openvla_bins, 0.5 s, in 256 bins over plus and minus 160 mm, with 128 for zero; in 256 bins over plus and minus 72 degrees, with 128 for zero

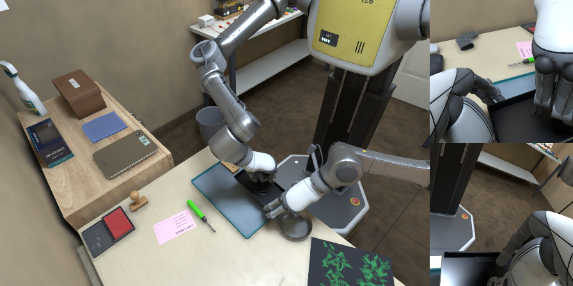R 152 116 861, 8 67 74, 99 -11 0, 9, tips 16 33 134, 16 68 135, 7 47 80, -11 44 71. L 202 183 818, -19 38 91, 77 -52 38, 82, tips 11 -2 134, 26 -100 135, 7 -100 135, -11 -47 60. Base. Camera 777, -8 -71 -70

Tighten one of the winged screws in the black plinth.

130 132 133 122 82 76 21 128 128 128 128 128 128 128 128 128 128 128 128 128 128 128 128 128 128 165 129 128 128 128 128 128 128 128 128 128 128 128 128 128 128
